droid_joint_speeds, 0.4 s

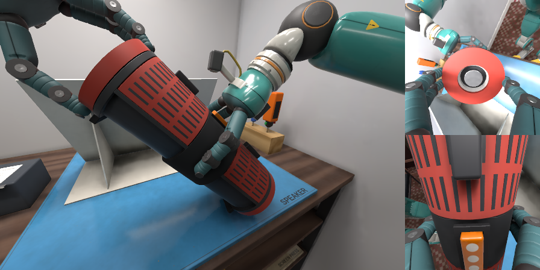R joints 53 49 -37 111 -88 71 -122, 414 -42 966, -1 69 -73, 100 1 -1, 104, tips 0 -61 146, 12 60 147, -12 60 147. L joints 84 71 -64 112 124 -55 -5, 417 68 1083, -1 -71 -71, -56 59 -58, 101, tips 0 61 146, 12 -57 147, -12 -57 147. Torso joints 485. Base. Head -9 23. Camera 200 -15 1078, 91 -15 -39, -16 -99 0

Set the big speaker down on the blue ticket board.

[0.00, 0.00, 0.00, 0.00, 0.00, 0.00, 0.00, 0.29, 0.000, 0.000, 0.000, 0.000, 0.000, 0.000, 0.000, 0.000, 0.000, -0.01, -0.05, -0.03, 0.01, -0.06, 0.05, 0.04, 0.32, 0.000, 0.000, 0.000, 0.000, 0.000, 0.000, 0.000, 0.000, 0.000, 0.000, 0.000, 0.000, 0.000, 0.00, 0.00]
